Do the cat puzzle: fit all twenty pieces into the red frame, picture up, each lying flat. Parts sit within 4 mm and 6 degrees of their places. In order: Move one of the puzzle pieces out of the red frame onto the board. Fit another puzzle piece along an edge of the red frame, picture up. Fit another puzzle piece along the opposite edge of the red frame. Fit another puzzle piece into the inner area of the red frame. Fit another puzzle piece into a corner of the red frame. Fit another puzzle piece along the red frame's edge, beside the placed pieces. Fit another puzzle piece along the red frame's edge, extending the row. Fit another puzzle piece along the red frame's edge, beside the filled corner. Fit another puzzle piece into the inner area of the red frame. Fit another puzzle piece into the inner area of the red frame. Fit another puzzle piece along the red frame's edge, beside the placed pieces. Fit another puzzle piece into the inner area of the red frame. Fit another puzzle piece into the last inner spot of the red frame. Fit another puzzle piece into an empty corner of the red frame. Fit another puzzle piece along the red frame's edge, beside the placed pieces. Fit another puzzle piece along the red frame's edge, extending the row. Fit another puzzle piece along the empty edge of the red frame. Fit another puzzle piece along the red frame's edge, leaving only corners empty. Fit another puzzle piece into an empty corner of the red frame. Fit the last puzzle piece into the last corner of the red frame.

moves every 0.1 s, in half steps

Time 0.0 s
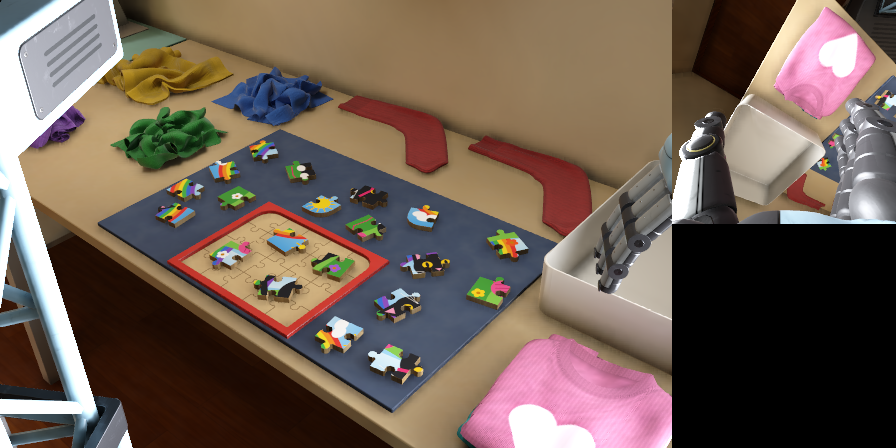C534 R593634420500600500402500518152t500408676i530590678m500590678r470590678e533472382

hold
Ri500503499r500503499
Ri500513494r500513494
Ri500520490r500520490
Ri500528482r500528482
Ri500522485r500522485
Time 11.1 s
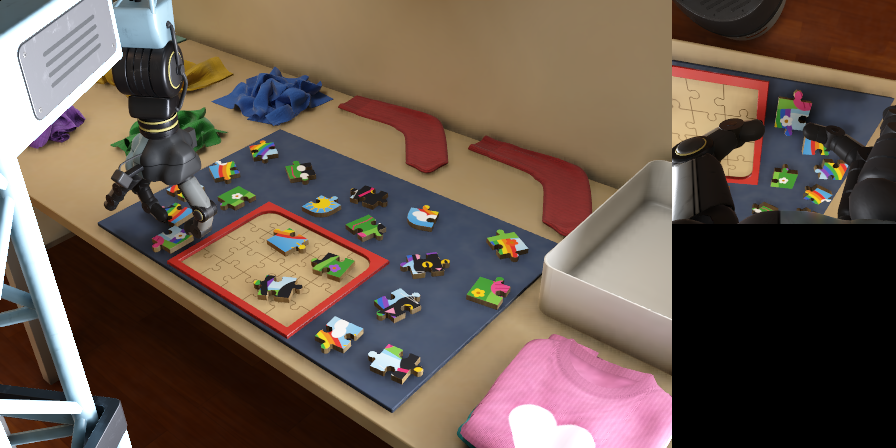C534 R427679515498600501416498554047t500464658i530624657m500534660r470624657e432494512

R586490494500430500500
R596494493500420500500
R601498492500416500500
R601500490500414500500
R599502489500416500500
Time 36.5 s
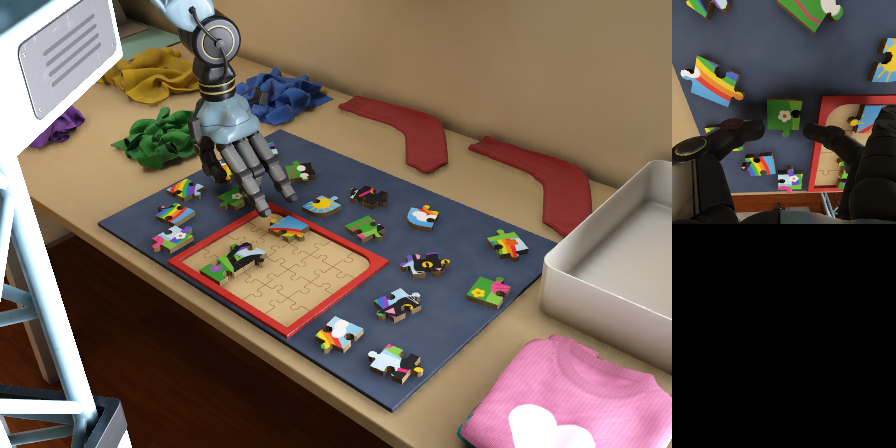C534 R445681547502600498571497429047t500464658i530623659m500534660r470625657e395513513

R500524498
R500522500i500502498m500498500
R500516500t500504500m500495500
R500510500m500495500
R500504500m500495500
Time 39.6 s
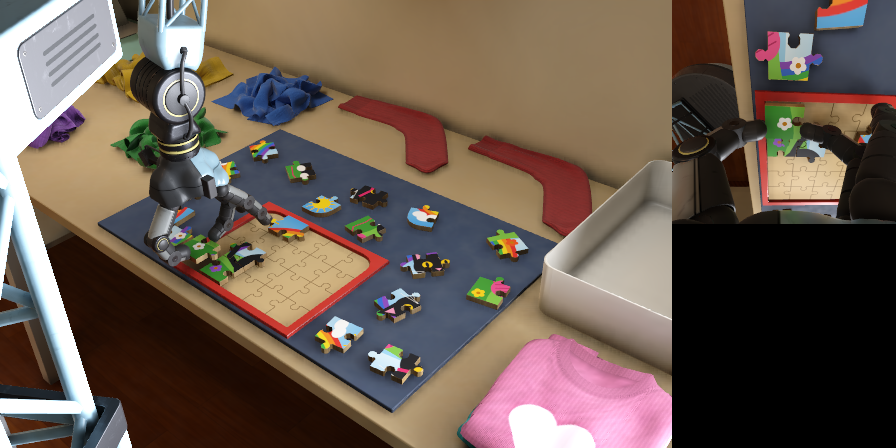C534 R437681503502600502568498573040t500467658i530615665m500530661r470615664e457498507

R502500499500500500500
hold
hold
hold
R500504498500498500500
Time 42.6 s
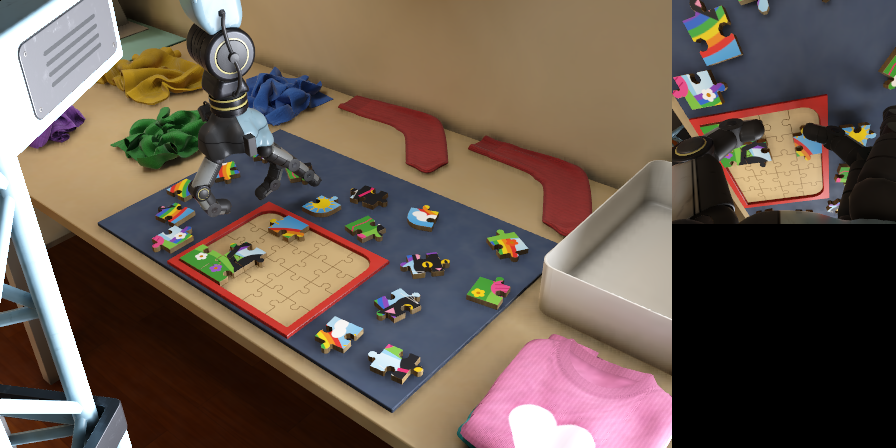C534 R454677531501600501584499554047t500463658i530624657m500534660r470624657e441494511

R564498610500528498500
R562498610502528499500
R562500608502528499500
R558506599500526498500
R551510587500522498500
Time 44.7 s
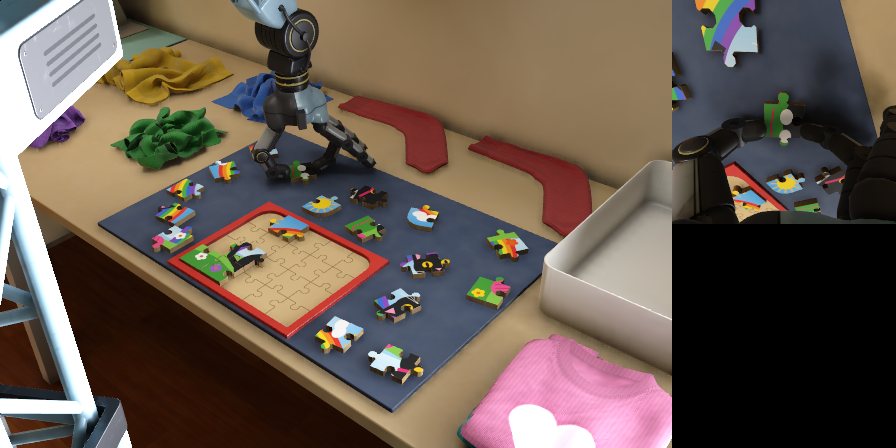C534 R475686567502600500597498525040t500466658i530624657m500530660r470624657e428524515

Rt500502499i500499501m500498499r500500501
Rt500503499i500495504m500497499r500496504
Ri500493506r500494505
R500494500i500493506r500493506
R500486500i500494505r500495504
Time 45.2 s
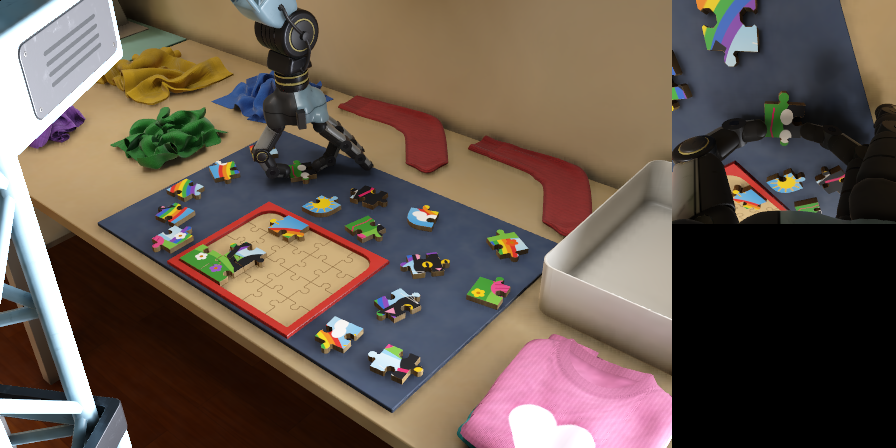C534 R475686567502600501597498525040t500467658i530618663m500530660r470618662e427524515

R499474496i500495504r500495504
R496466485500498500500
R492466465500494500500
R488472448500490500500
R484482422500484500500
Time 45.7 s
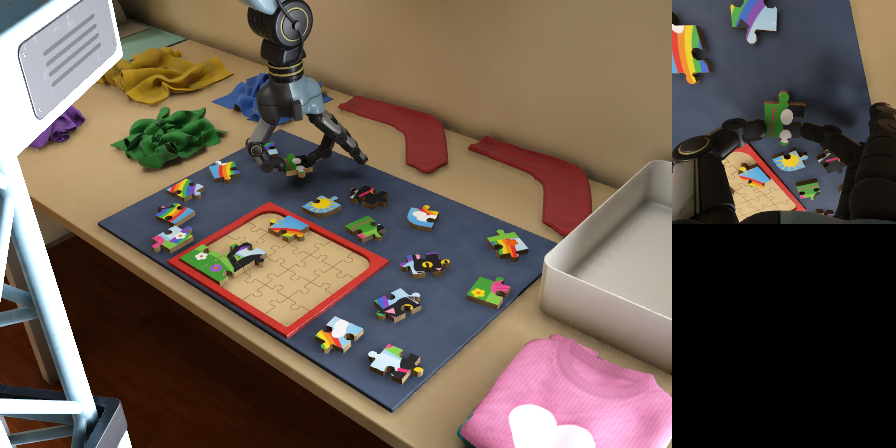C534 R474679561502600501596497529040t500467658i530614666m500530660r470615665e428512515

R479490402498480500500e529432491
R476494389498478501500e546436487
R475498385498476501500e568444482
R475500383498476501500e591450475
R476502381498476501500e607462468
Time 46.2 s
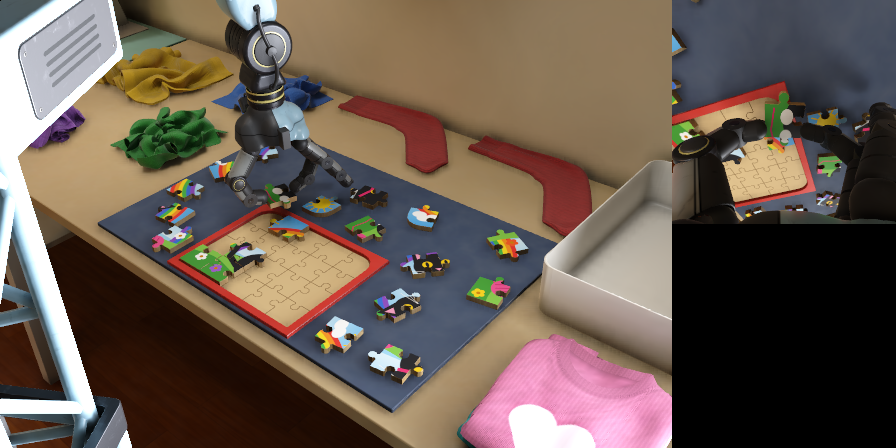C534 R467677530503600501587497549040t500467658i530614666m500530660r470614665e444496510

R474500380500476502500
R473502382500476502500
R473500382500476502500e612498453
R473502384498478501500e602508455
R475508391498480501500e584522461
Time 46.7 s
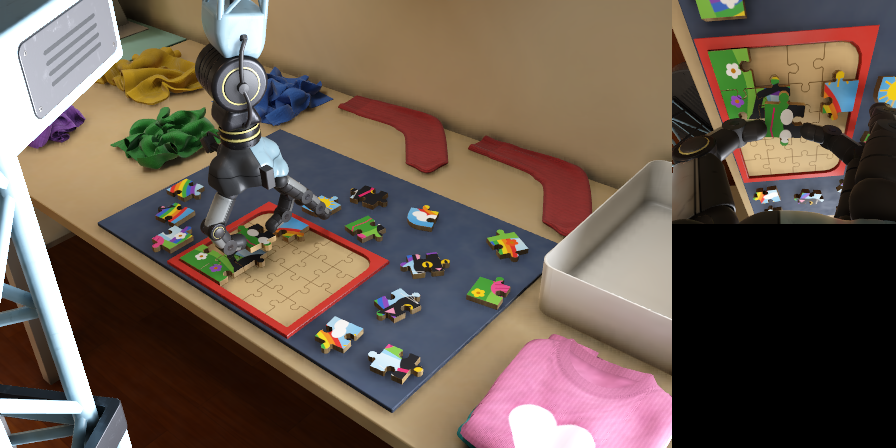C534 R460677499502600502574497567040t500467658i530614666m500530660r470614665e473493499

R478514404498482501500
R483518428500486502500
R490518450500490502500
R494514472
R497508487498498500500
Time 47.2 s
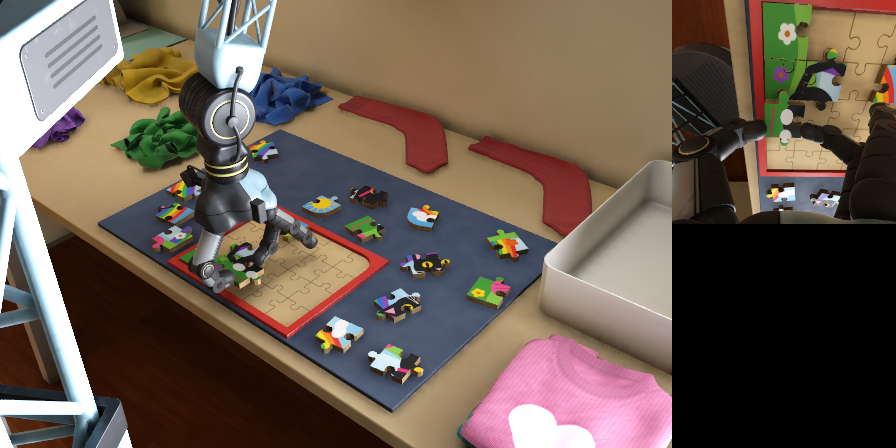C534 R457681485501600502568498574040t500467658i530614666m500530660r470614665e485500494

hold
hold
hold
hold
hold
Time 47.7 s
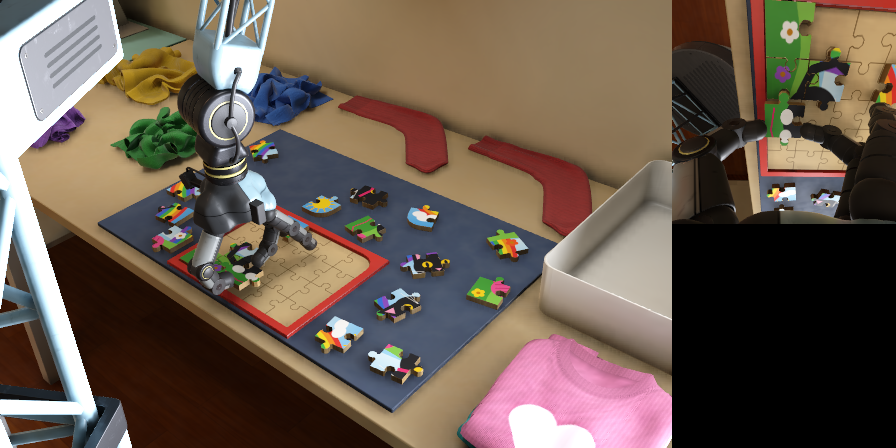C534 R457682485502600501567498574040t500467658i530614666m500530660r470614665e484501494

R502504500
R504508499502502499500
R502510499
R500510500
R500510500
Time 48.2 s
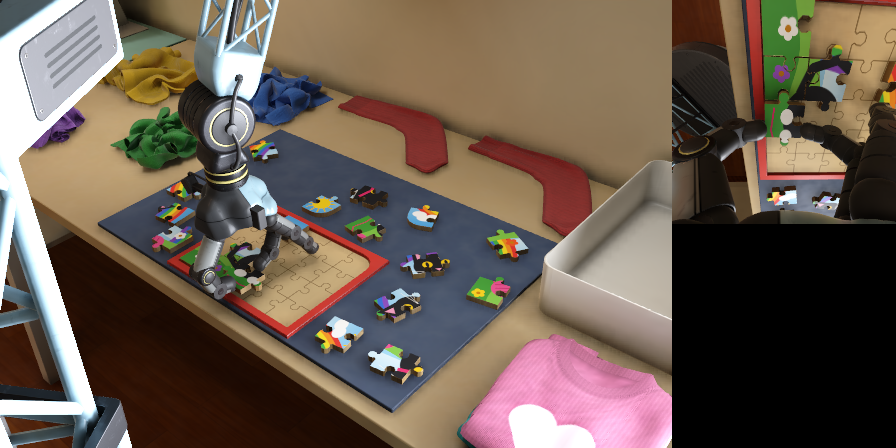C534 R457684485502600502568497573040t500467658i530614666m500530660r470614665e485503494

R500512500t500502500i500499500m500497499
R500510500t500501500m500499500
R500508500t500499500i500501500m500501500
R500504500
R500502500t500498500m500502500
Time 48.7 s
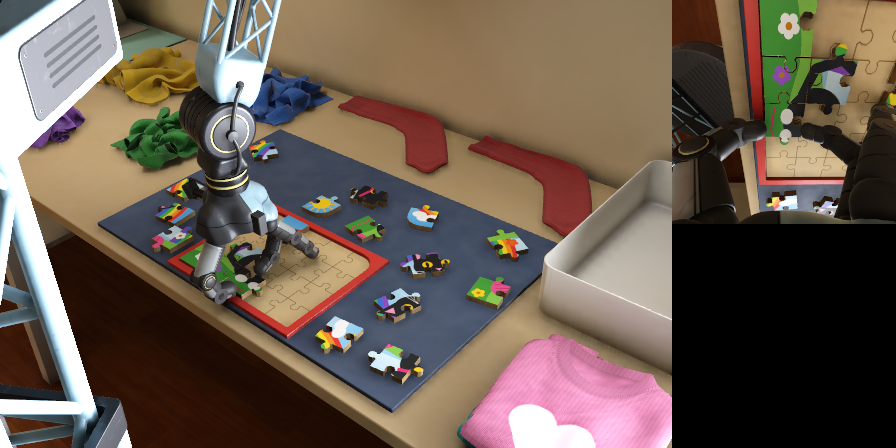C534 R457686485502600502568497573041t500466659i530615665m500531661r470614665e486505494

Rt500497500i500503497m500504500r500505496
Ri500505496m500503500r500507494
Rt500498499i500510492r500508493
Ri500509493r500506495
Ri500505496
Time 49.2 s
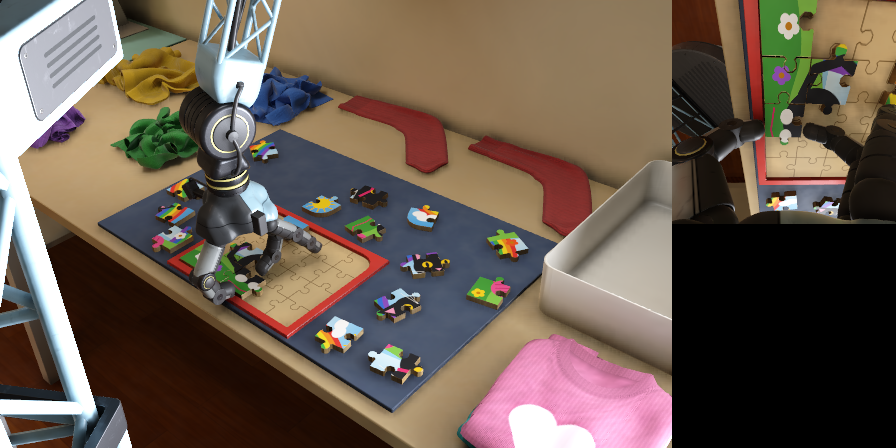C534 R457686485502600502568497573047t500463658i530622660m500534661r470623658e486505494

R500494500i500504496r500503498
R500486500
R503474503
R510468509i500505496m500500499
R526470521500504500500i500503497
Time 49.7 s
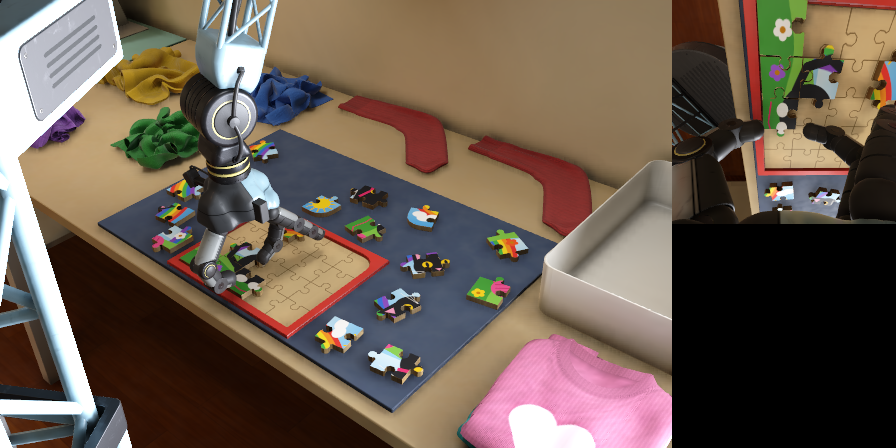C534 R459680486502600503568497573047t500463658i530623659m500534660r470625657e485500494

R541478533498506500500i500504496
R562484548498508500500i500501499
R578490562500510500500
R588494569500512500500
R594496572500512500500
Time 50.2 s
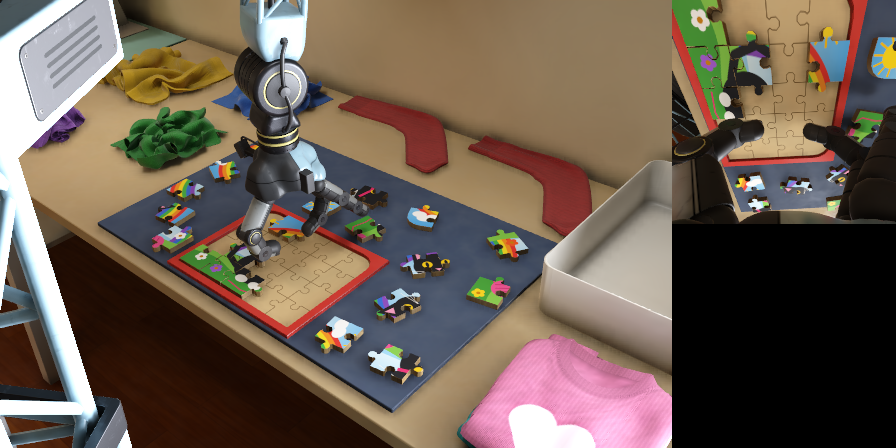C534 R477677500502600502574497567047t500463658i530625657m500534660r470625657e482493494

R595498575500512500500
R594500572500512500500
R586506568500512500500
R576510560502510500500
R557512547502508499500
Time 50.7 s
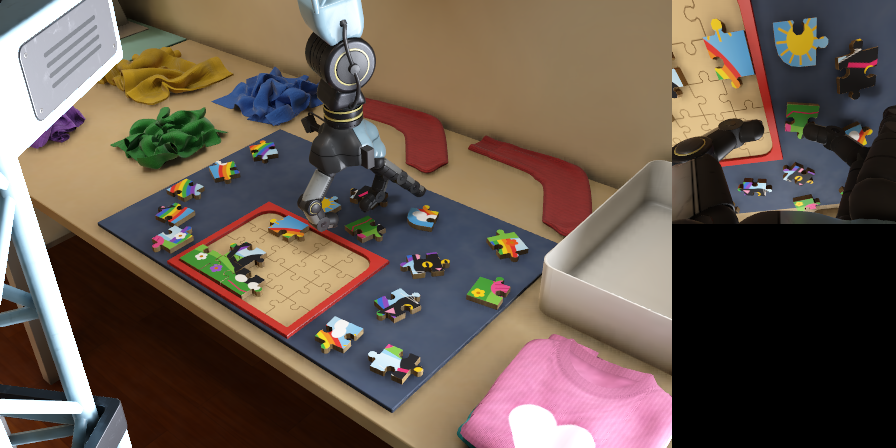C534 R499679518501600501581498559047t500463658i530625657m500534660r470625657e476497498

R542512531500506498500
R522510518
R508506508
hold
hold
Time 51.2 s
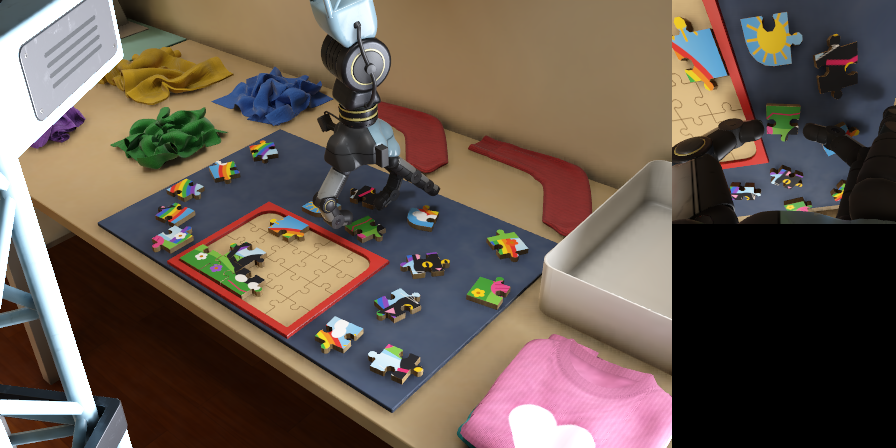C534 R503681521502600501582498557047t500463658i530625657m500534660r470625657e475501500

hold
R500510500
R500520500
R500526500500502500500
R502522500t500501500m500499500
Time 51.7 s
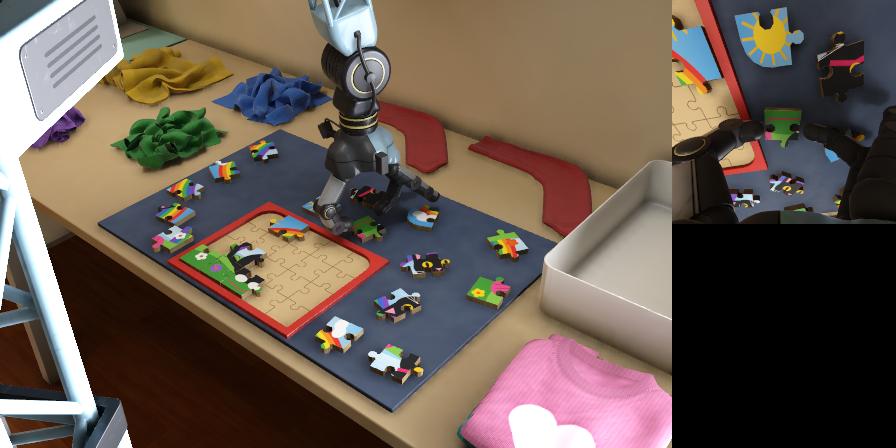C534 R503685521502600501582498557047t500463658i530625657m500534660r470625657e475504500

R500516498t500504500m500495500
R500510500
Rm500495500
Rt500504500m500496500
Rt500502500i500499501m500499500
Ri500496504m500498499r500497502
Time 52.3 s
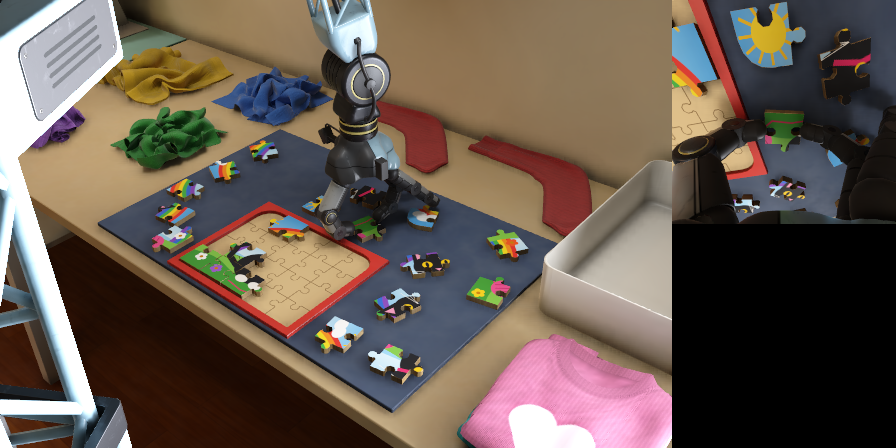C534 R503686521502600501582498557041t500466658i530625657m500530660r470625657e475506500

Ri500495505r500496503
R500496500r500496504
R500488500r500494505
R497474495502496500500
R492464490500488500500
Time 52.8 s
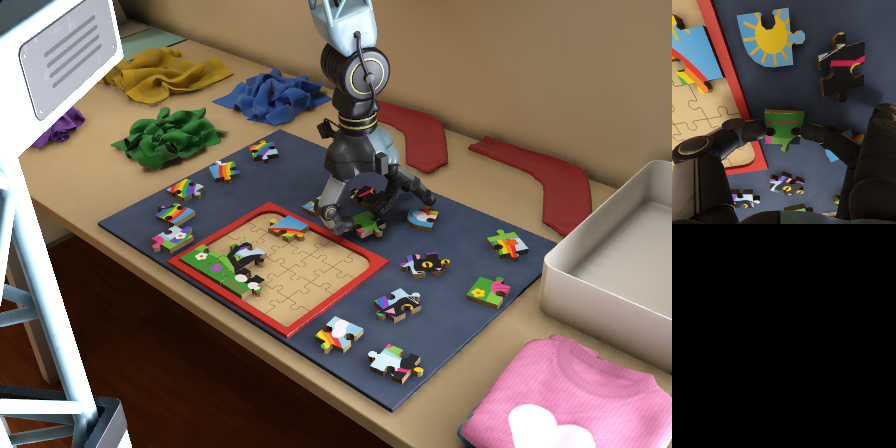C534 R503684521502600502582497557041t500466658i530618663m500530660r470618663e476503499

R481466477500476500500
R469472468500462500500
R457482450500444500500
R447488440500428500500
R437496429498420501500
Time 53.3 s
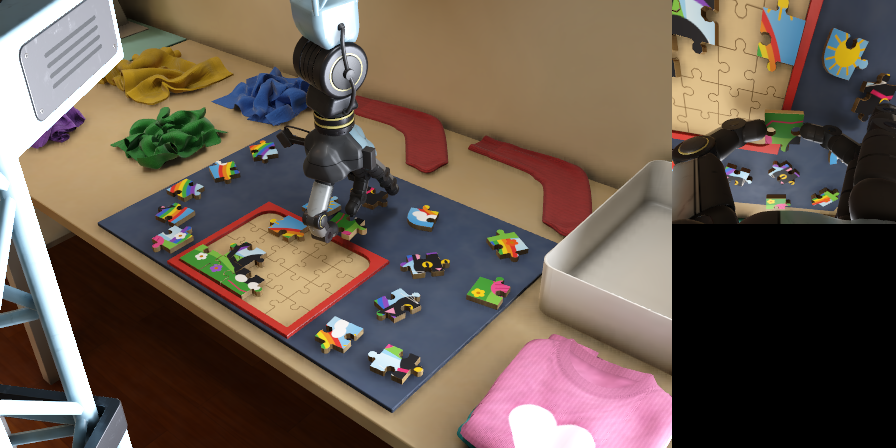C534 R493677509502600503545497589041t500466658i530617663m500530660r470616664e482494494

R433498428498416501500
R432502426498414500500
R432502426500414500500
R432500424498414501500e490502508
R434500426498414501500
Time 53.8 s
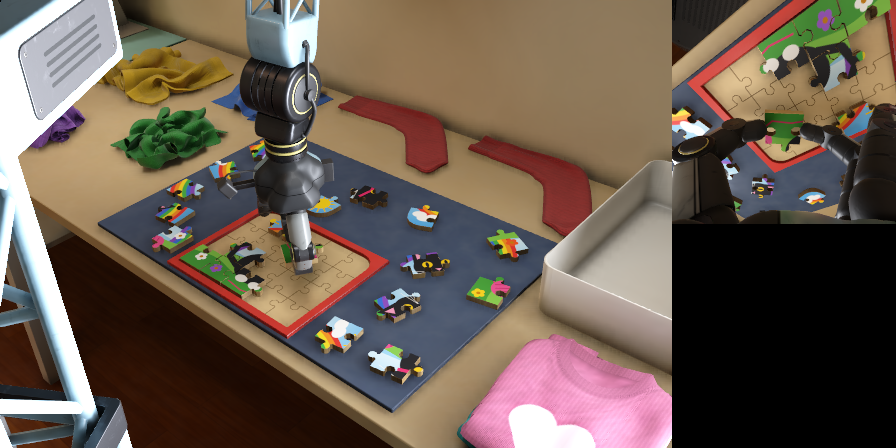C534 R475677490499600503469497595041t500466658i530617663m500530660r470616664e483492493

R440508432498422500500
R445516439500430500500
R458518455500446500500
R473518469498464500500
R485512484498482500500
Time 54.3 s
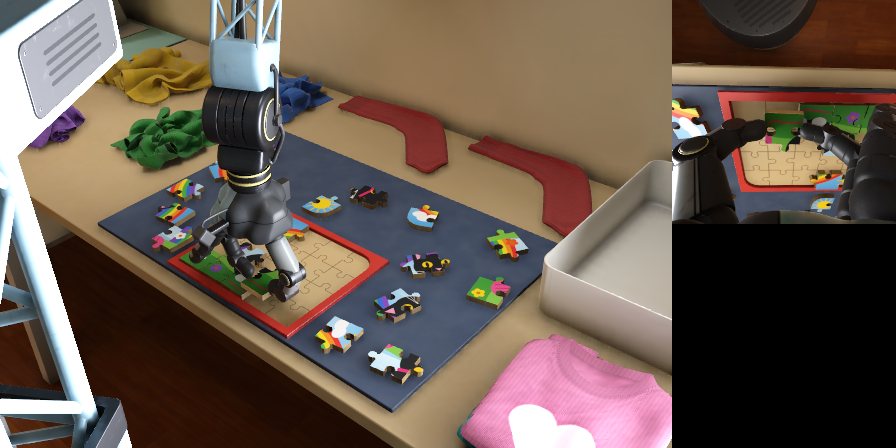C534 R464681477499600502427498568041t500466658i530617663m500530660r470616664e474498500

R494506492
hold
R500502498500500500500
hold
R500500502
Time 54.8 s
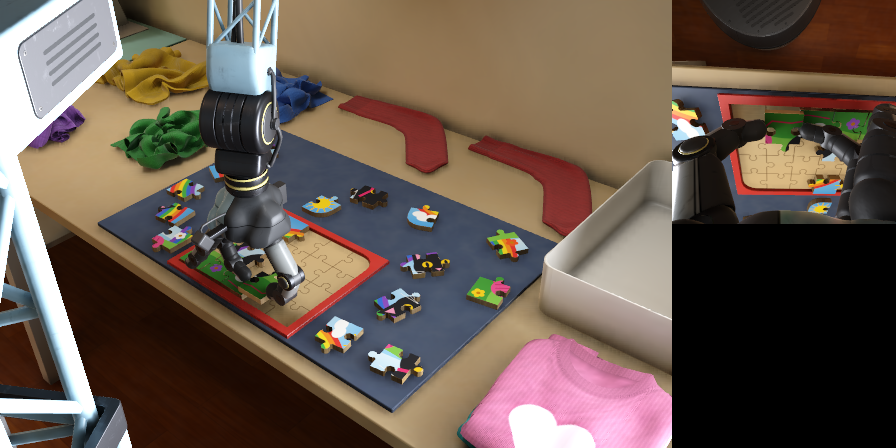C534 R463682477499600502426498567041t500466658i530617663m500530660r470616664e472500501

hold
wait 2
R502504499
R504506499502502499500
R504510499
R502510499
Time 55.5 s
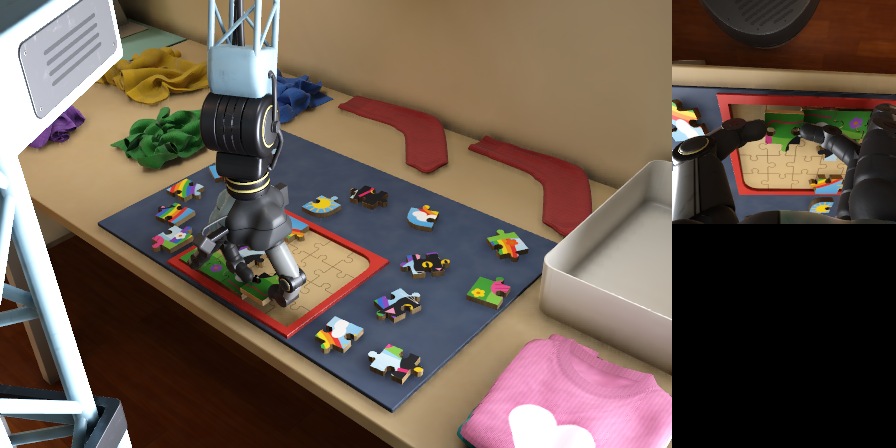C534 R464683477499600503426498568041t500466658i530617663m500530660r470616664e473501501

R500508500
R500506500i500501499r500499501
R500506500t500501500m500499500r500499500
R500506500t500499500i500501500m500501500r500500499
R500504500r500501499
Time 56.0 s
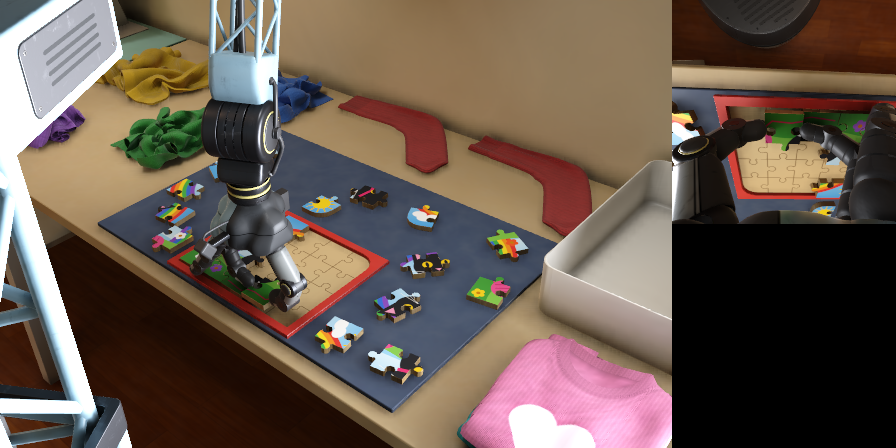C534 R464685477499600503426498568041t500466658i530616664m500530660r470615665e473503501

Rt500498500m500502500
Rt500497500i500504497m500503500r500504497
Ri500506495m500503500r500506496
Rr500506495
Ri500503497r500505496
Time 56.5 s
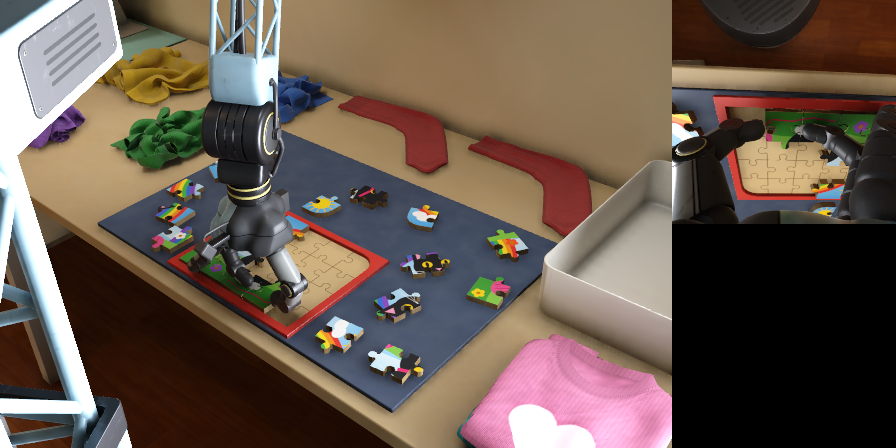C534 R464685477499600503426498568047t500464658i530621660m500534660r470622660e473503501

Ri500504496
R500494500
R500486500r500501499
R506476501500498500500
R514472503500496500500
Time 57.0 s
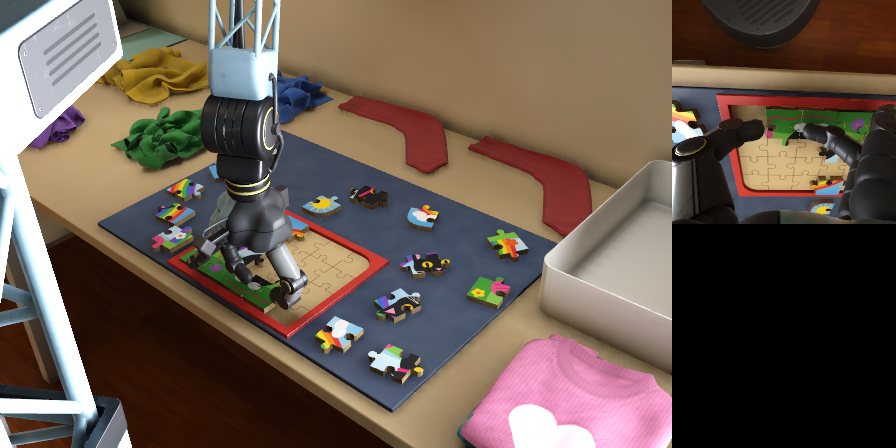C534 R464682477499600503426498567047t500463658i530620661m500534660r470624657e473501501

R535474510500490500500
R553480517498484500500
R580486526498476500500
R598492530500470500500
R613496534500466502500
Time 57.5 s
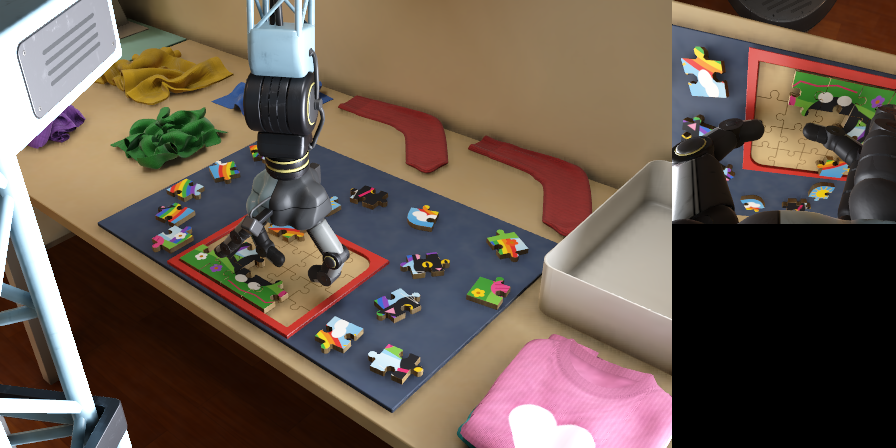C534 R480678482499600502415498553047t500463658i530621661m500534660r470625657e482494494

R619498535500464502500
R621500538500464500500
R619500537500464500500
R619500537500464500500
R621500536500464500500
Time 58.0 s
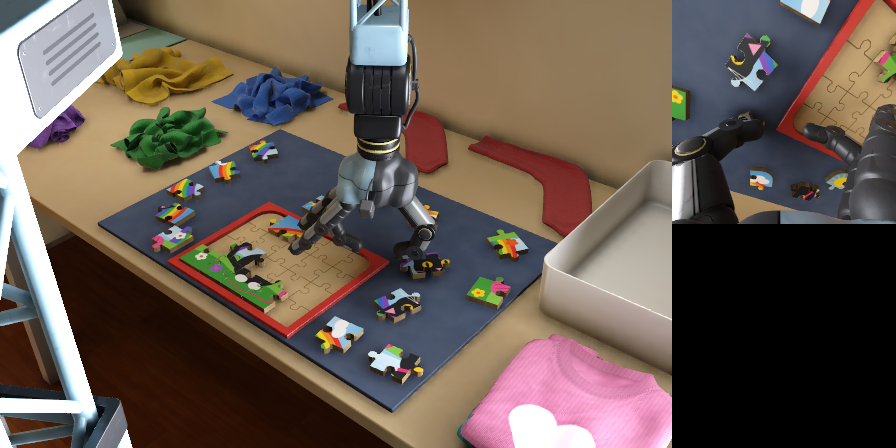C534 R511678492498600501403498523047t500463658i530620661m500534660r470625657e507494474

R621500536500464500500e585532405
R619500537502464500500
R619500537502464500500
R619500537502464499500
R609504535500466498500
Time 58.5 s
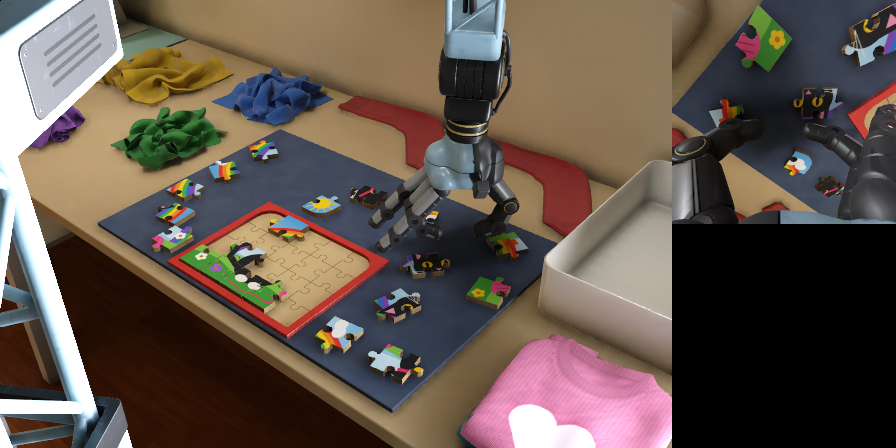C534 R543677501497600500401497489047t500463658i530620661m500534660r470625657e526506450

R593510531500472498500
R572516524500478498500
R552516517502484499500
R526510511
R509504506500498498500
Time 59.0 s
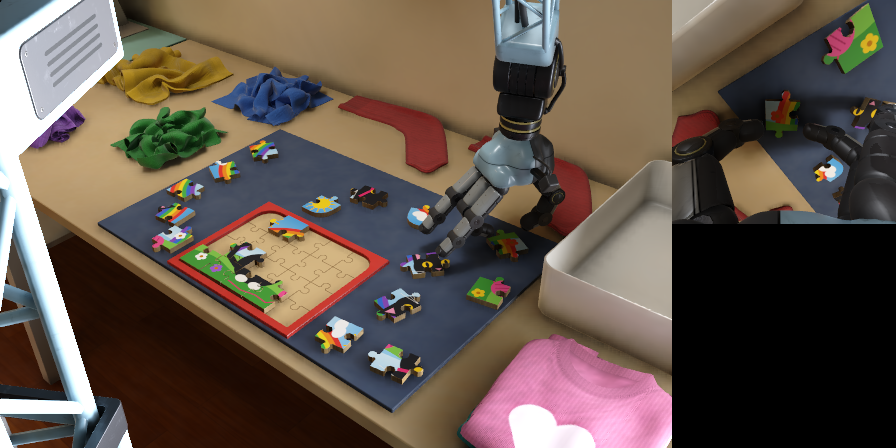C534 R560680506497600499404497472047t500463658i530620661m500534660r470625657e531520443

hold
hold
hold
R500510502
R499520504
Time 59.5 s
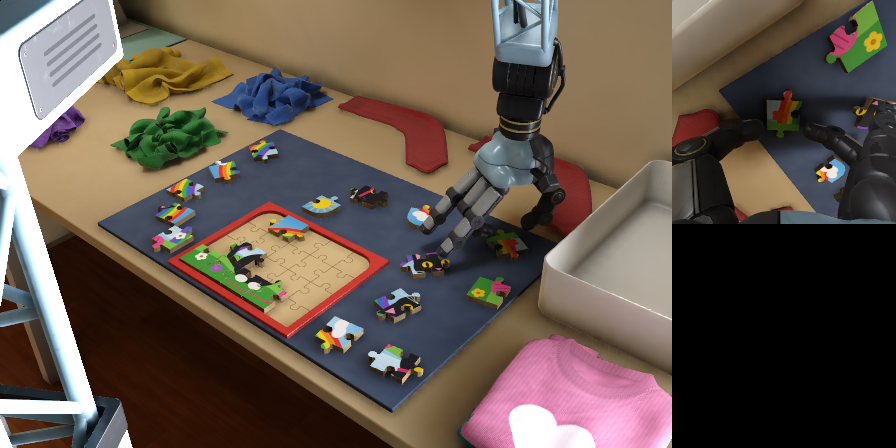C534 R561681507498600499404498471047t500463658i530620661m500534660r470625657e530520444

R499526504
R501522502t500501500i500504496m500498500
R500516500t500504500m500495500
R500508500m500495500
Rm500495500
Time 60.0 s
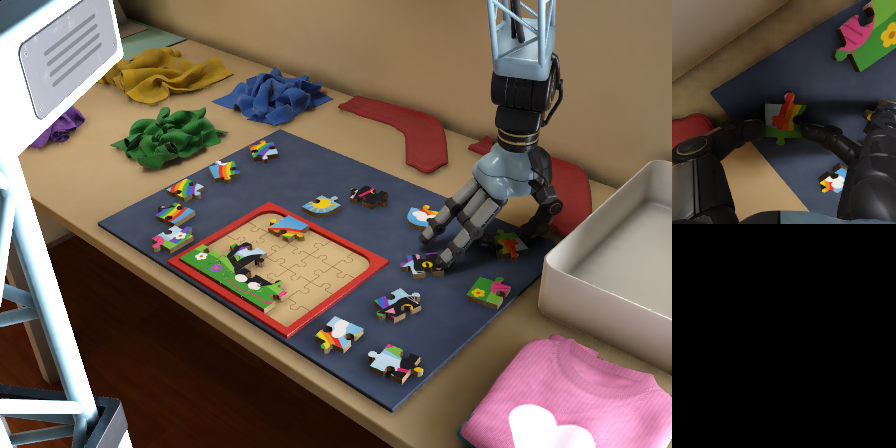C534 R560686508498600499404498472042t500466658i530620661m500531660r470625657e529525445

R500502498t500504500m500500499
Rt500502499i500504496m500498499r500499501
Ri500502498r500496504
R498500500i500501499r500494505
R500496500t500502499i500500499r500494505
R500488500r500497502
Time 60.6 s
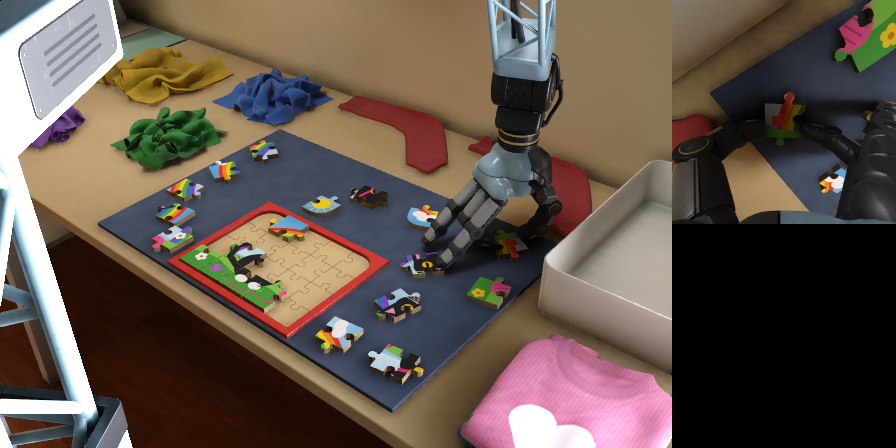C534 R560686507498600499404497472041t500467658i530619662m500531660r470619662e530525445

R496474501502504500500i500501499r500496503
R487464501502512500500
R473466500500526500500
R457474500498542500500
R437482503500562500500e465438559
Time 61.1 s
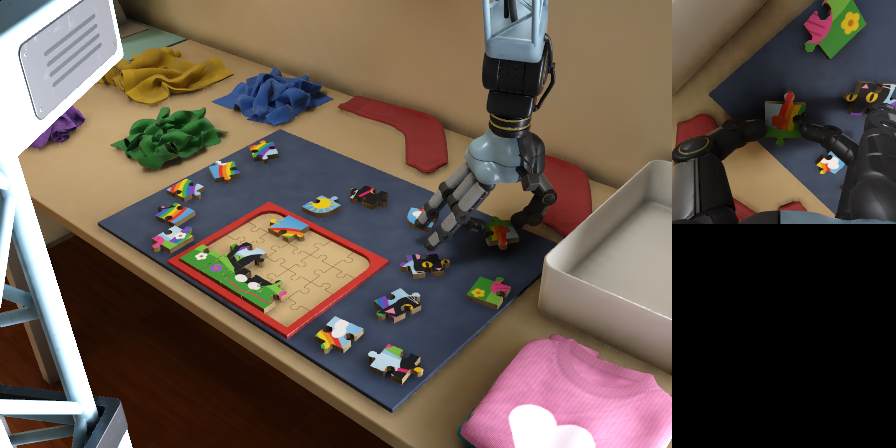C534 R557680507498600500401498484041t500467658i530615665m500531660r470616664e528515447

R425486502500576500500e450434576
R417492502500584500500
R415496502500588502500
R411500501498590501500
R407500502498594501500
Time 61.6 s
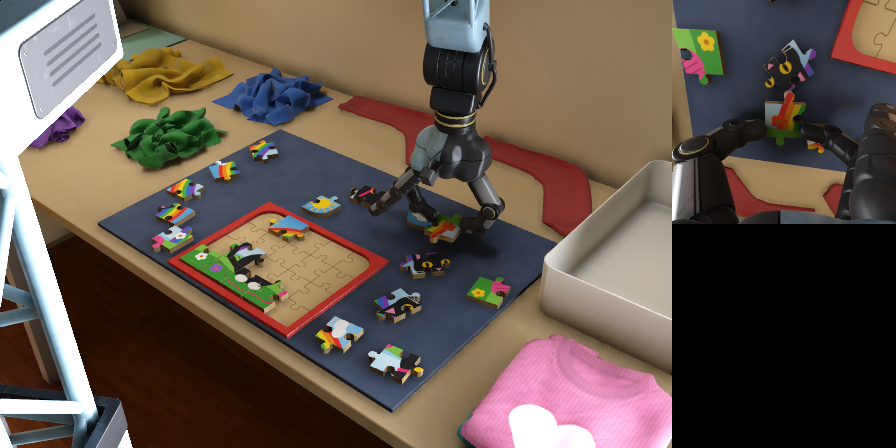C534 R537677508498600502416497554041t500467658i530616665m500531660r470615665e514501467

R402498505498596500500
R403500503500596500500
R405500502500596500500
R405500502500596500500
R404500503500596500500
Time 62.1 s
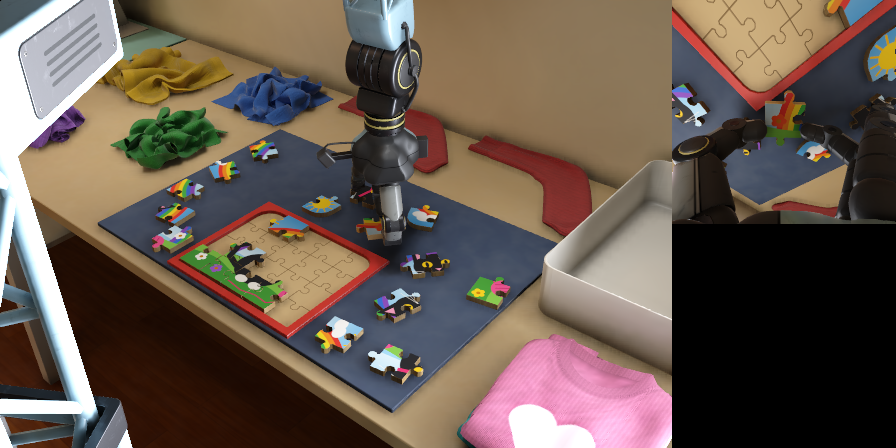C534 R509677509500600503496497600041t500467658i530616665m500531660r470615665e495495486

R403500503500596502500
R404500503500598502500
R405500502500598500500
R404500503500596500500
R403500503500596500500
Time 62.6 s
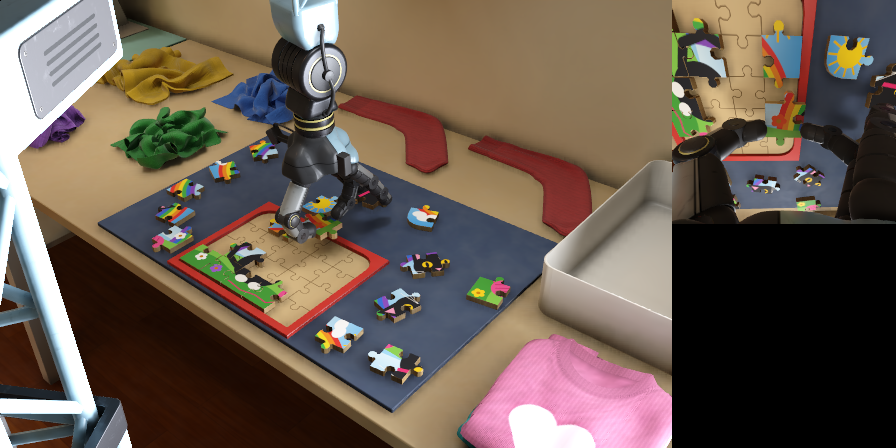C534 R484677509502600502575497566041t500467658i530616665m500531660r470615665e477493497

R404500503500596502500
R405500502500596502500
R404500503500596500500
R404500503500596500500e484504508
R411506503500592500500e511514498
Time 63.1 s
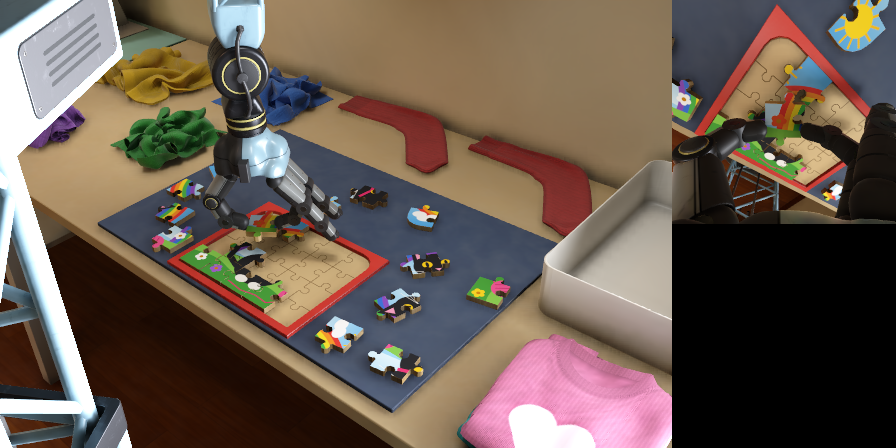C534 R459677510502600500599498483041t500467658i530616665m500531660r470615665e466493503

R420512499500584500500e529526493
R436518501502566500500e533534492
R452518503501546502500e535536490
R473514502500526502500e527526492
R489508502500512502500e511514497
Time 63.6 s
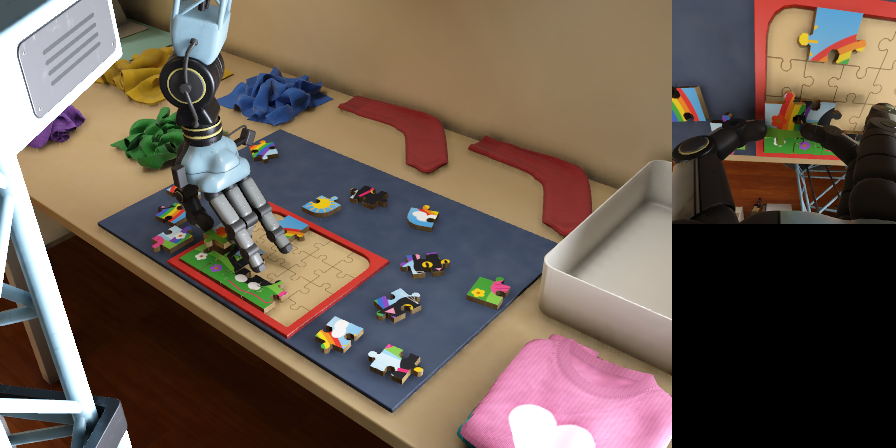C534 R445681510502600498577498436041t500467658i530616665m500531660r470615665e472500501

R496504499502504500500e507506498
Re502502499
hold
R502500500
hold
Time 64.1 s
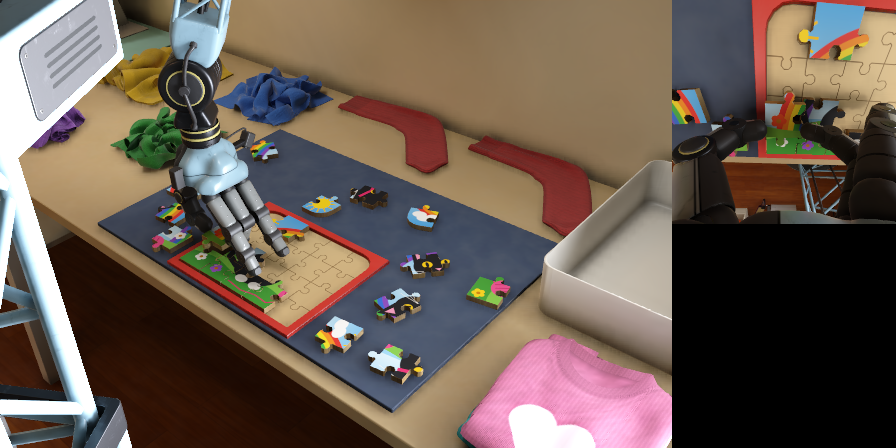C534 R444682510502600499575498434041t500467658i530616665m500531660r470615665e473501501

hold
R501504502500502498500
R501508502501502496500
R500510502
R500510500
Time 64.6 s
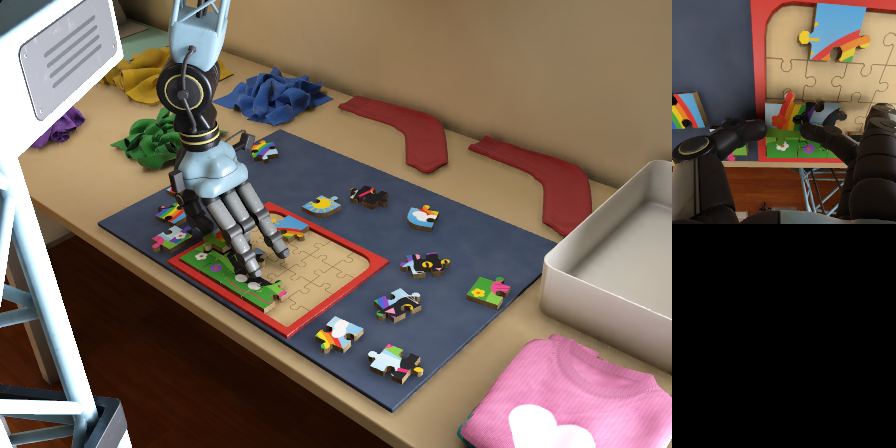C534 R444683511503600499574497433041t500467658i530616665m500531660r470615665e473502501

R500508500
R500508500t500501500i500503498
R500508500i500501499m500499500
R500508500t500499500i500501500m500501500
Ri500499501
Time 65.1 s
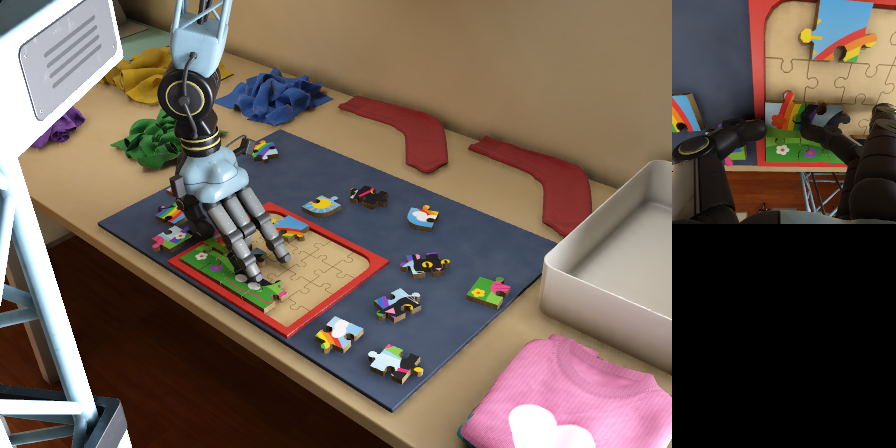C534 R444685511503600499574497433041t500467658i530617664m500531660r470615665e473505501

Rt500498500m500502500
Rt500498500m500502500
Rt500497500m500502500
Rm500502500
hold
R500498500
R500494500
